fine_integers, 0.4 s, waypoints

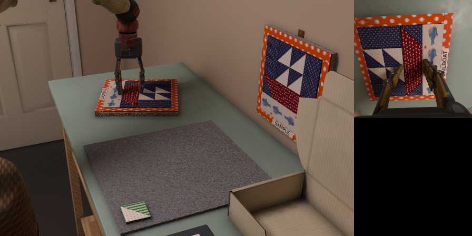R 570 448 45, 0 -1 -100, -95 31 0, 63. Base. Camera 271 -937 653, 29 84 -46, 95 -32 0
57010,44831,4500,18436,-25318,94,6255,0,0,0

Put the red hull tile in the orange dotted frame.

56573,44356,8891,18930,-26006,68,7753,-2,-1,-1
